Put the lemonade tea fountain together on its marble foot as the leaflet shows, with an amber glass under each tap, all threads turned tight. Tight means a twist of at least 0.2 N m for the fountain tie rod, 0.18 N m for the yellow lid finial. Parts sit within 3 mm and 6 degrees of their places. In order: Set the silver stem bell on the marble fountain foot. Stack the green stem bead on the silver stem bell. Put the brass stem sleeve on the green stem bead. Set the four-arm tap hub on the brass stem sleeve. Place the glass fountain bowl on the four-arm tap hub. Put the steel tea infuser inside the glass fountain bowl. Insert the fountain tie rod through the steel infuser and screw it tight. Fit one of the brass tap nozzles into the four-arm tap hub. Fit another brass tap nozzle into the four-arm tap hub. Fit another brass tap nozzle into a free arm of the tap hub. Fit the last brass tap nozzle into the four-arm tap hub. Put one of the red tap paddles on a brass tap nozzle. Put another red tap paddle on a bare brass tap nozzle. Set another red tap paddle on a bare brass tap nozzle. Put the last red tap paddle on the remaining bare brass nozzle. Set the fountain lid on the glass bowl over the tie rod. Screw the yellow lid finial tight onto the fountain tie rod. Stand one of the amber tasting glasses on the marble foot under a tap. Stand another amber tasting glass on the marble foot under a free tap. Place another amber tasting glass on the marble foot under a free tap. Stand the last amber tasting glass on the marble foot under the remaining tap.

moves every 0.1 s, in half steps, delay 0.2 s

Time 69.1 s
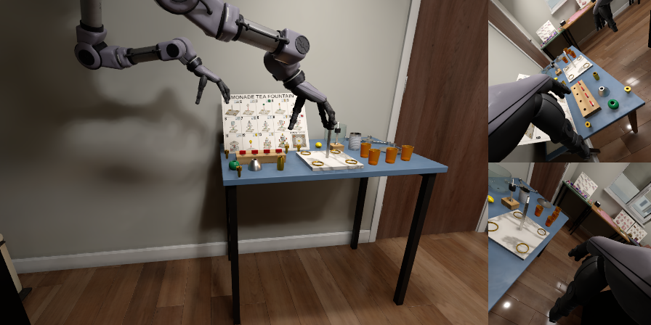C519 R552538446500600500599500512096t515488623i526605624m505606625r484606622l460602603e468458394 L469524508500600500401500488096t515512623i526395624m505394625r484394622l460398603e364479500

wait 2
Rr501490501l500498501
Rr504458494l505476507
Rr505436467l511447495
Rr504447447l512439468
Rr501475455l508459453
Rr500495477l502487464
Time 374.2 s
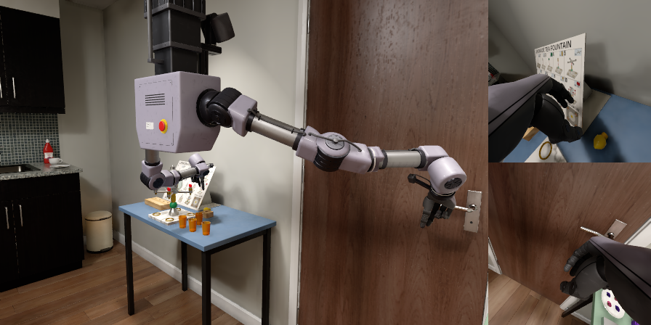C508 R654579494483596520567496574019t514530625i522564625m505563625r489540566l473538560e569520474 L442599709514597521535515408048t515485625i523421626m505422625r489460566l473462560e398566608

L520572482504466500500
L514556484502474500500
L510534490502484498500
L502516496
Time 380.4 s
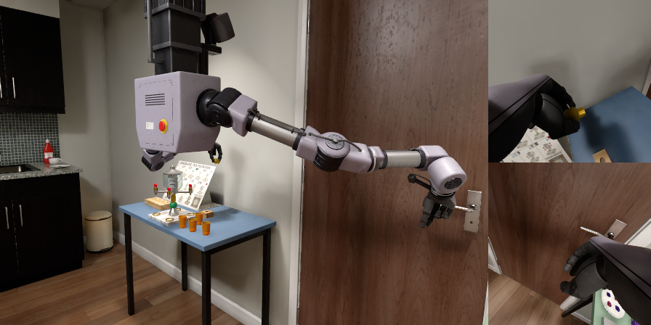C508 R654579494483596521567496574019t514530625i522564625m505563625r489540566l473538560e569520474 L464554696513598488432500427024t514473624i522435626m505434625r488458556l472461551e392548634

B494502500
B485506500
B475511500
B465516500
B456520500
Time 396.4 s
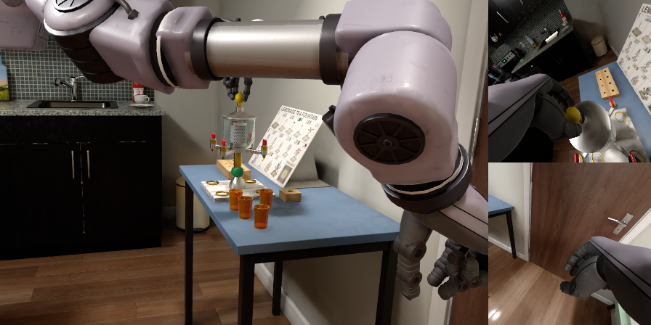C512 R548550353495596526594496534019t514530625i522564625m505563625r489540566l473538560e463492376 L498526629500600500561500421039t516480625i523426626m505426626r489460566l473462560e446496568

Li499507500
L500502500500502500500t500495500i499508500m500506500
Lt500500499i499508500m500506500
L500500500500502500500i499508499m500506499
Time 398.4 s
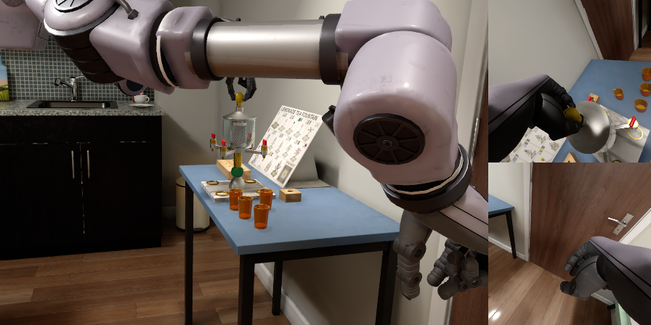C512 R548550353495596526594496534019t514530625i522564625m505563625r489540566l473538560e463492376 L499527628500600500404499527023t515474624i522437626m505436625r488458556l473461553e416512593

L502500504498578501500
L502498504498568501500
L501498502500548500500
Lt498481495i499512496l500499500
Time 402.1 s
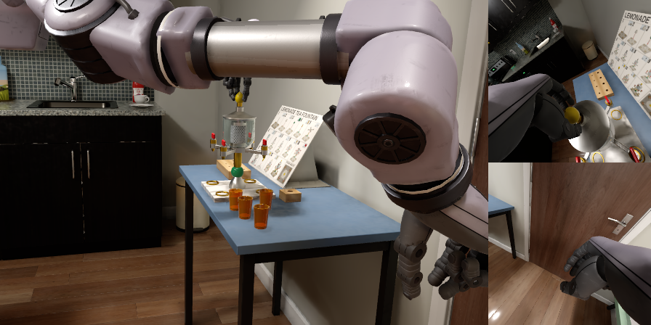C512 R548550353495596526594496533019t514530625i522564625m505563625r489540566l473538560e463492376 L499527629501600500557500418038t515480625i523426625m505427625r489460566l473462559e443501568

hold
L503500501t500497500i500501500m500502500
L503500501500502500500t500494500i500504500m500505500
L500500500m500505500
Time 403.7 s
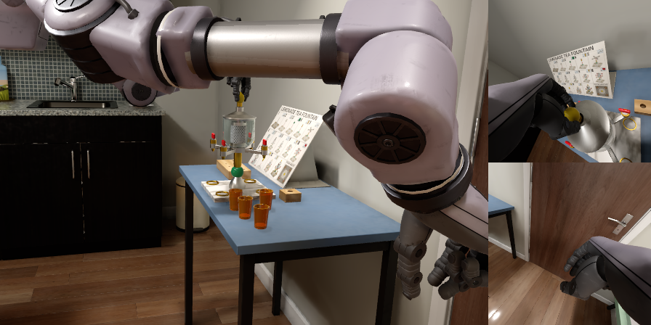C512 R548550353495596526594496534019t514530625i522564625m505563625r489540566l473538560e463492376 L499527629499600500445500417023t515474624i522436626m505435625r489460563l473462558e427519571

L500498500499614498500l500500498
L500498500497614499500r500500497l500500498
L500498500497614499500
L500498500497612499500r500499497l500499498
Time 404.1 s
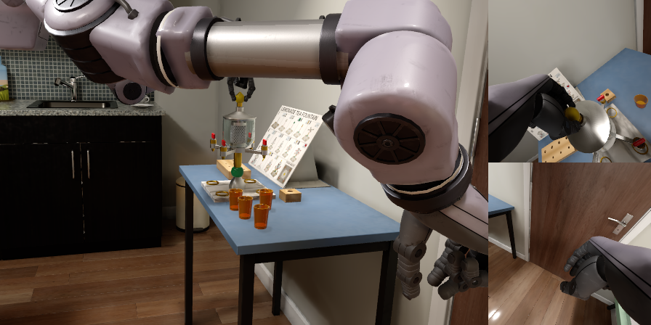C512 R548550353495596526594496534019t514530625i522564625m505563625r489540566l473538560e463492376 L499527628499600501401500484023t515474624i522436626m505436625r489460560l473462555e416518586

L501498502497610499500
L501498502498596501500
L501498502498580501500r500499499l500499498
L501498502498570501500
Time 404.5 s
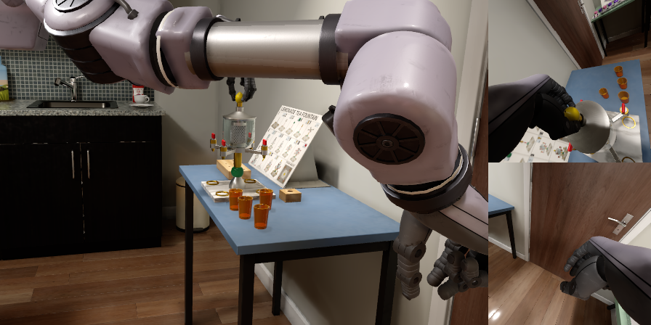C512 R548551353495596526594496534019t514530625i522564625m505563625r489540566l473538560e463492376 L499527628500600501420500560023t516474624i522436626m505436625r488459557l473461553e421505596

L500498500498550501500
L501496497498524501500i499511497r500499499l500499499
hold
L502498499
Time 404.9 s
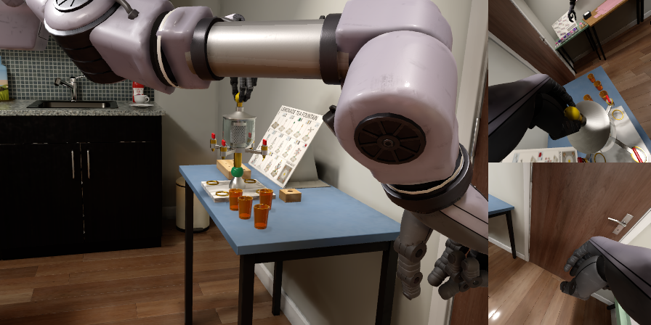C512 R548550353495596526594496534019t514530625i522564625m505563625r489540566l473538560e463492376 L498527629501600500451500587023t516474624i522435626m505436625r488458556l472460551e433487596

hold
hold
Lt499483495i499510497m500508497
L502498499500498500500t499492499i500504499m500504499
Lt500501500i500499500m500499500
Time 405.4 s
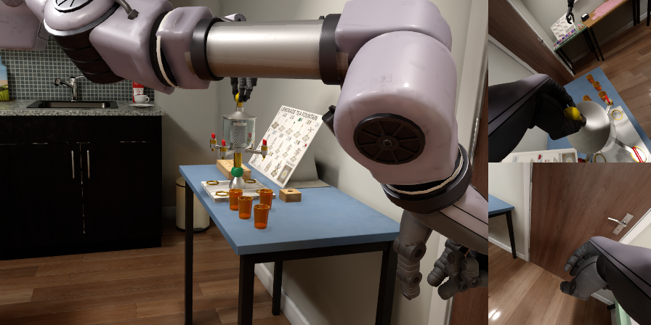C512 R548551353495596526594496534019t514530625i522564625m505563625r489540566l473538560e463492376 L498527628500600500452500588023t516474624i522436626m505436625r488457556l472460551e434485595

L500498500500498500500
L500498500i500499500m500499500
L500500500501492502500t500500499i500499500m500499500
L501500502501468502500t500501500i500498500m500498500
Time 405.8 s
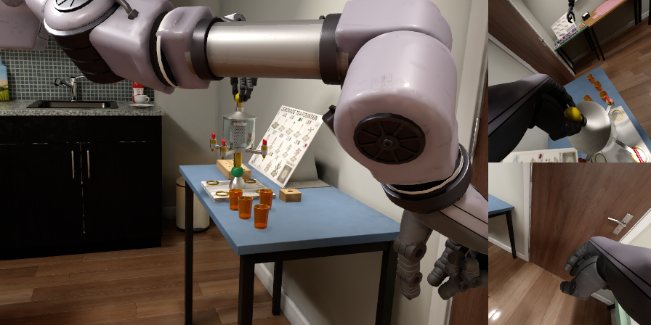C512 R548550353495596526594496533019t514530625i522564625m505563625r489540566l473538560e463492376 L499527628501600500451500587027t516476625i522434626m505435626r488457556l472460551e433486595

L500500500500442500500t500505500i501494500m500494500r500501502l500501501
L499500498497426499500t499506500i501492500m500493500r500501505l500501504
L499502498498408501500t499503500i501494500r500501506
L502502499500394500500t499500500r500501505l500501505
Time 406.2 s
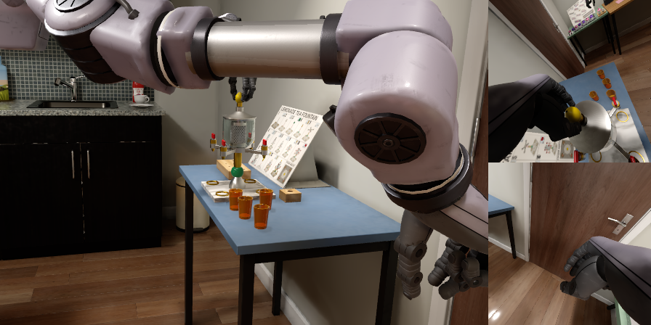C512 R548550353495596526594496534019t514530625i522564625m505563625r489540566l473538560e463492376 L499527629500600501429499570033t516479624i522430626m505431626r488458557l472460551e428495596

L502500499499388498500i500500499r500501505l500501504
L502500499499384498500r500501504l500501504
L501500502500386500500l500501503
L501500502500388500500r500500502
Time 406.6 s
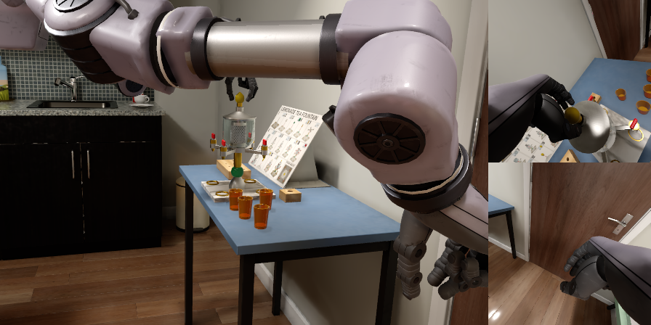C512 R548550353495596526594496533019t514530625i522564625m505563625r489540566l473538560e463492376 L499527629500600500400500501039t515480624i523426625m505427626r489459563l473461557e416513592

L501500502500388500500
L500500500501386502500
L502500499502384504500
L502500499502384504500
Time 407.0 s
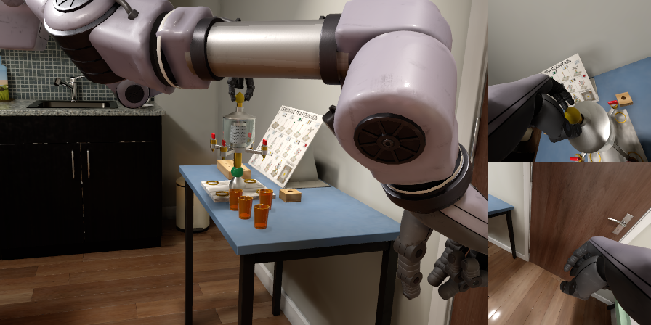C512 R548551353495596526594496533019t514530625i522564625m505563625r489540566l473538560e463492376 L499527629501600499430500429038t515480624i523426625m505427626r489460566l473462559e420520578

L502500499501384502500
L500498500501386502500
L500498500499386503500
L500498500500396504500
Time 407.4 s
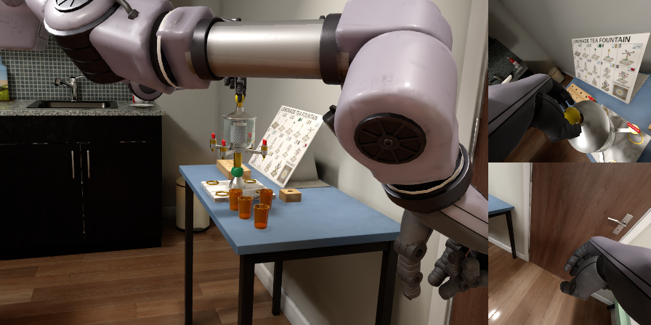C512 R548550353495596526594496533019t514530625i522564625m505563625r489540566l473538560e463492376 L499527629502600500505499400038t515480624i523426625m505427626r489460566l473462559e434514567

L499496498500436504500
L497498499501476502500
L497502499500496500500
L500500500
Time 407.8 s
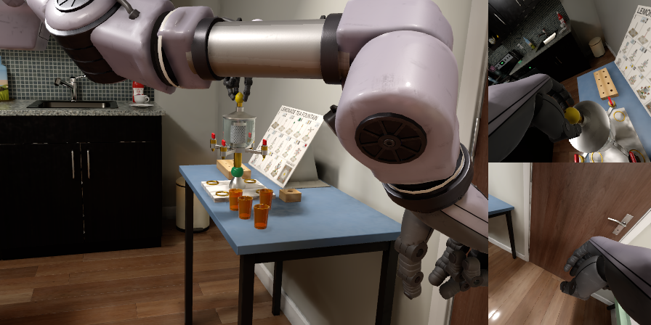C512 R548550353495596526594496534019t514530625i522564625m505563625r489540566l473538560e463492376 L499526629500600500560500420038t515480624i523426625m505427626r489460566l473462559e445497568

hold
Lt500498500i500501501m500503500
Lt500495500i500504501m500506500
L500500500500502500500t500495500i500504500
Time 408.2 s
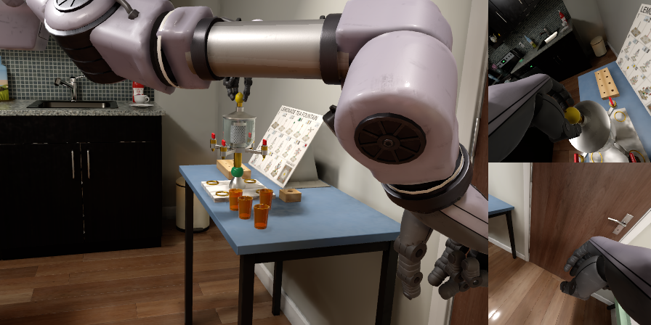C512 R548550353495596526594496534019t514530625i522564625m505563625r489540566l473538560e463492376 L498527629500600500560500420038t515480624i523426625m505427626r489460566l473462559e445497568

Lt500495500i499507500m500506500
L500500500500502500500t500495500i499507500m500506500
L500500500500502500500t500501500m500506500
L500500500500512500500i499507500m500501500
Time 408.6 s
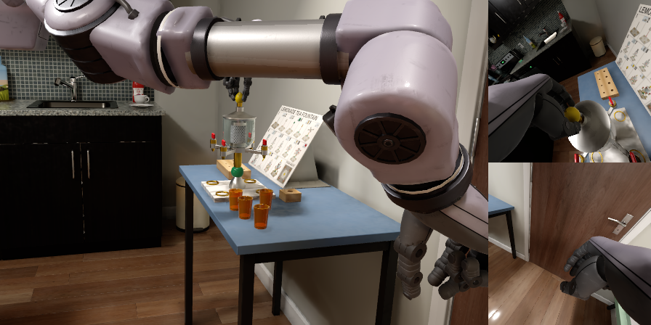C512 R548550353495596526594496534019t514530625i522564625m505563625r489540566l473538560e463492376 L498527629500600500559500420028t515476625i522432626m505434626r489460566l473462559e445497568

L503502501500548500500t500493498i500504498m500503498
L502502499500586500500t501484497i500506498m500506497r500500497l500500498
L501502497500608500500t502478494i499508497m500510496
L500500500500614500500i499509497r500500497l500500497
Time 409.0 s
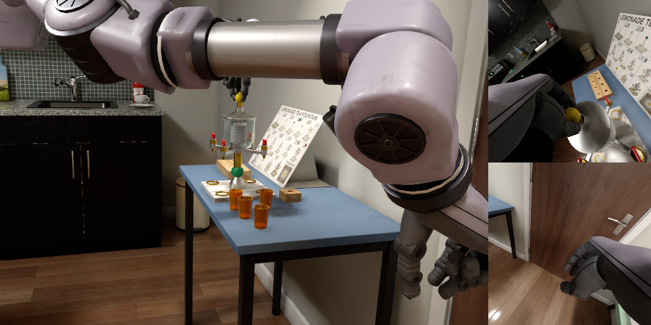C512 R548550353495596526594496534019t514530625i522564625m505563625r489540566l473538560e463492376 L499527629500600500540500408025t515476624i522436626m505435626r489460566l473462559e443502567

L500500500500614500500m500510496r500500497
L500500500500612500500r500500497l500500498
L500500500500616500500l500500498
L500500500499616498500r500500497l500500498
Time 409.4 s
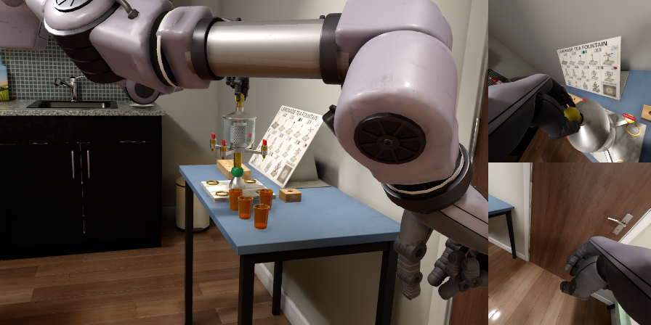C512 R548550353495596526594496534019t514530625i522564625m505563625r489540566l473538560e463492376 L499527629500600500452500412023t515474624i522436625m505436625r489460561l473462556e427519571

L500498500499616498500
L500500500497614499500t501481495r500499497l500499498
L500500500498612501500
L500500500497614499500
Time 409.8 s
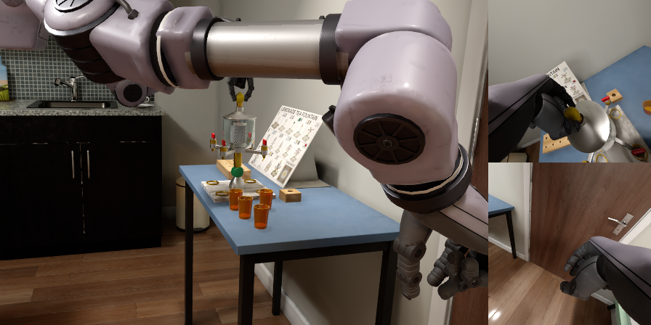C512 R548551353495596526594496534019t514530625i522564625m505563625r489540566l473538560e463492376 L499527628500600501406500466023t516474624i522436625m505436625r489460559l473462554e418520582

L500500500497616499500r500499498l500499498
L500498500497608499500
L500498500497594499500
L501498502498578501500
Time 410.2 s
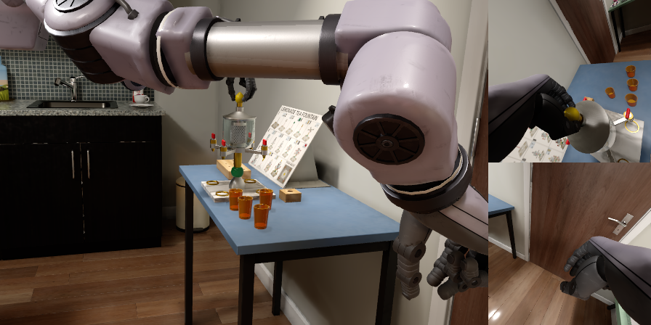C512 R548551353495596526594496534019t514530625i522564625m505563625r489540566l473538560e463492376 L499527628500600501411499545023t516474624i522436625m505436625r488458556l472461552e418509595

L501498502498568501500
L500498500498548501500
Lt499481495r500499500l500499499
hold
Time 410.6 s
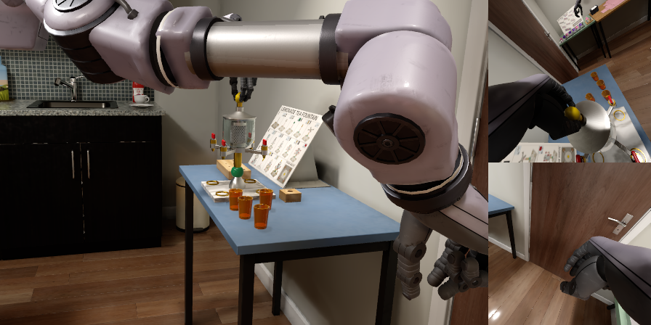C512 R548550353495596526594496534019t514530625i522564625m505563625r489540566l473538560e463492376 L498527629500600500447500585023t517474624i522435625m505436625r488458556l472461551e431490596

hold
Lt499488497i500506499m500506498
L501498497t500498500i500501500m500501500
L501498497500498500500t500501500i500499500m500499500r500501500l500501501
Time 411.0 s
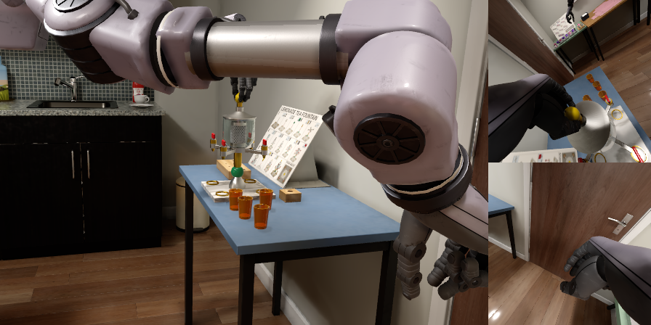C512 R548551353495596526594496534019t514530625i522564625m505563625r489540566l473538560e463492376 L498527629500600500452500588023t516474624i522435625m505436625r488457556l472460550e434485595

hold
L500500500498496501500t500500499i500499500m500499500
L500500500498492501500i500499500m500499500
L500500500501468502500t500503500i500496500m500496500
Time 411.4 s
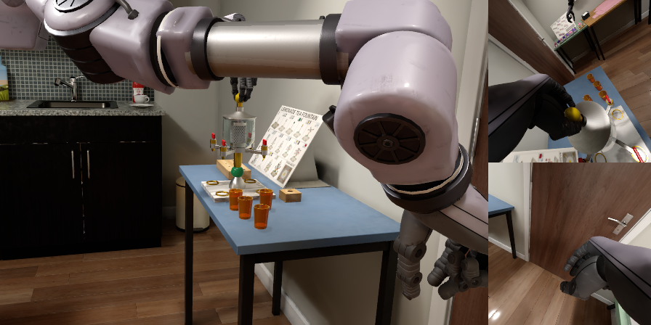C512 R548550353495596526594496534019t514530625i522564625m505563625r489540566l473538560e463492376 L498527628501600500451500587027t516476625i522434625m505435626r488458556l472460551e433486595

L500500500501442502500t500506500i501493500m500492500r500501504l500501503
L499502498498426501500t499505500r500501505l500501504
L500502500499408498500t499502500r500500507l500501505
L502500499499394498500t499499500r500501506l500501505
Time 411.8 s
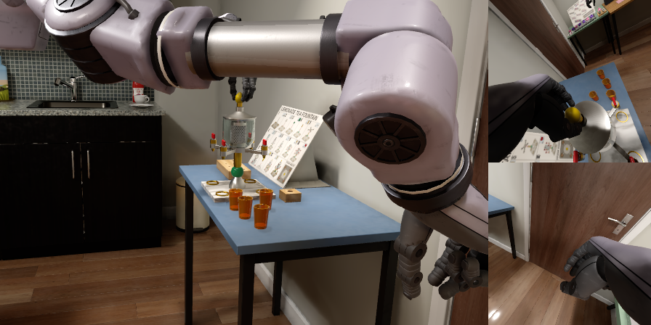C512 R548550353495596526594496533019t514530625i522564625m505563625r489540566l473538560e463492376 L498527628499600500423499564038t516481624i523428625m505428626r488459559l473461554e424500596

L500500500499390498500r500501505l500501504
L503500501500388500500
L503500501500386500500
L502500499500386500500r500500501l500500501
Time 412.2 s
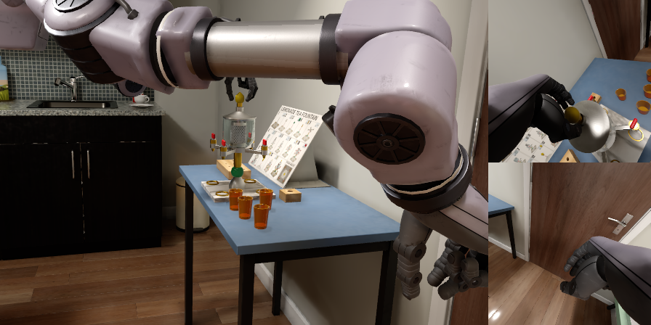C512 R548550353495596526594496533019t514530625i522564625m505563625r489540566l473538560e463492376 L499527629500600500400500501039t515480624i523427625m505426626r489460565l473462558e415513593

L500500500500388500500
L500500500501386502500
L501500502501388502500
L503498501501388502500
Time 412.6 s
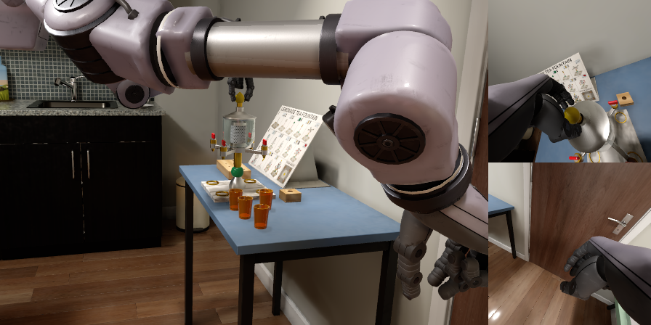C512 R548550353495596526594496533019t514530625i522564625m505563625r489540566l473538560e463492376 L499527629501600499431500428039t515480624i523427625m505426626r489460566l473463559e421521578

L502498499500384504500
L502498499500386504500
L500500500500386504500
L499498498501398502500
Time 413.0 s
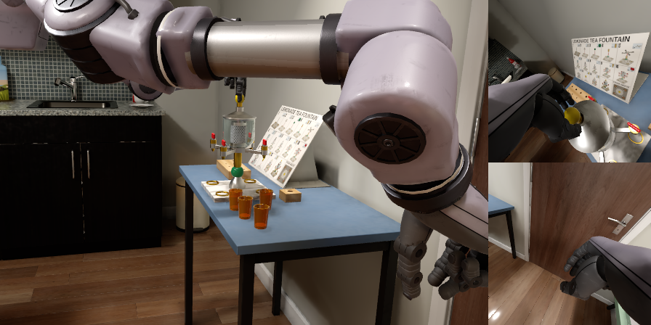C512 R548550353495596526594496533019t514530625i522564625m505563625r489540566l473538560e463492376 L499527629501600499506499400039t515480624i523427625m505426626r489460566l473462560e434514568

L499496498501436502500
L497498499501478502500
hold
L500500500
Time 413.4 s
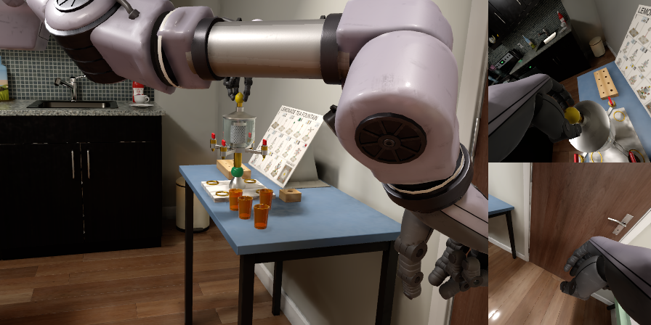C512 R548550353495596526594496533019t514530625i522564625m505563625r489540566l473538560e463492376 L499527629500600500560500420039t515480624i523427625m505426626r489460566l473462560e445497568

hold
hold
hold
hold
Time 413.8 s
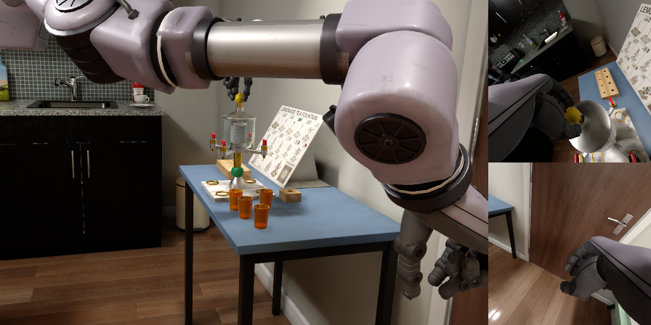C512 R548550353495596526594496534019t514530625i522564625m505563625r489540566l473538560e463492376 L498527629500600500560500420039t515480624i523427625m505426626r489460566l473462560e445497568

L500502500
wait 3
Lt500498500i500503500m500503500
L497500499t500495500i499505500m500506500
L497500499500502500500i499505500
Lt500495500i499505500m500506500
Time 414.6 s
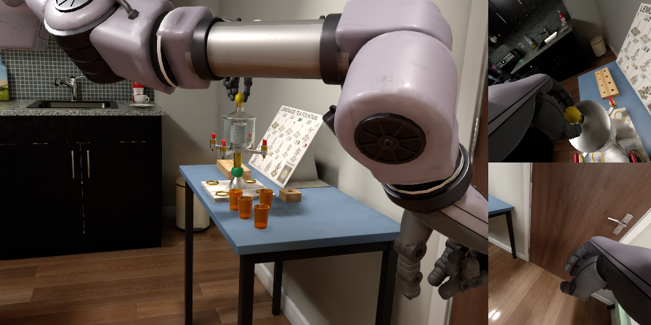C512 R548550353495596526594496534019t514530625i522564625m505563625r489540566l473538560e463492376 L498527629500600500560500420038t515480624i523427625m505427626r489460566l473462560e445497568

L501500502500502500500t500501500i499506500m500506500
L501500502500510500500t500501500i499506500m500506500
L500500500500544500500i500501500m500506500
L502502499499584498500t500495499i500502499m500502499
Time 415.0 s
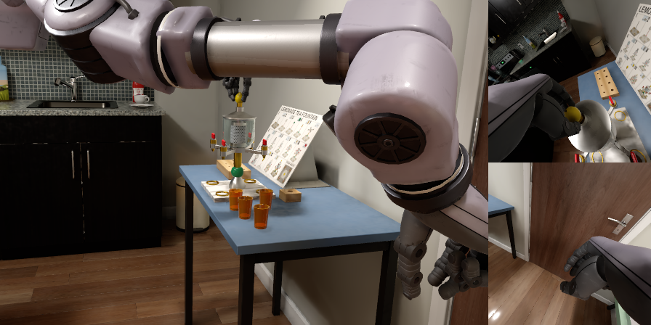C512 R548550353495596526594496533019t514530625i522564625m505563625r489540566l473538560e463492376 L498527629500600500559500419027t515476625i522433626m505434626r489460566l473462560e445498568

L501502497499606498500t501488497i500506498m500505497r500500498l500500498
L502500499500610500500t501481495i499510497m500507496r500500497
L504500498500614500500t501482495i499511497m500509496l500500497
L502500499502612499500r500500497
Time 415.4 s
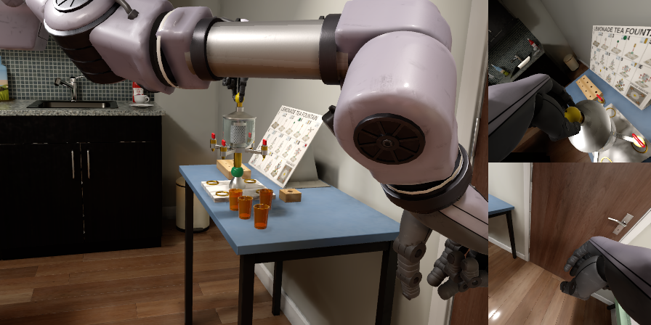C512 R548551353495596526594496534019t514530625i522564625m505563625r489540566l473538560e463492376 L498527629500600499513499401025t515475624i522435625m505437626r489460566l473462559e437511567

L501500497502612499500r500500497l500500498
L501498497500616500500t502483496l500500498
L501498497497612499500r500500497l500500498
L500500496497614499500
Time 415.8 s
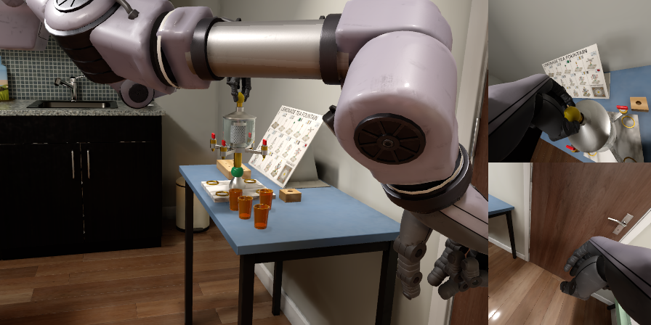C512 R548550353495596526594496534019t514530625i522564625m505563625r489540566l473538560e463492376 L498527629500600501436500423023t515474624i522435625m505437625r489460562l473462556e423521574

L500500496497614499500r500499497l500499498
L498500496498614501500
L498500496498612501500
L498500496498612501500r500499498l500499498
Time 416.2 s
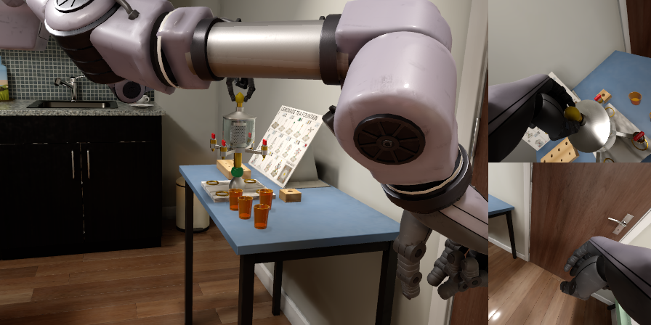C512 R548551353495596526594496534019t514530625i522564625m505563625r489540566l473538560e463492376 L499527629500600501400500495023t514474624i522435625m505437625r489460559l473462554e415516590

L496500497497596499500
L497500499498584501500
L497500499499572503500
L496498497499548503500r500499500l500499499
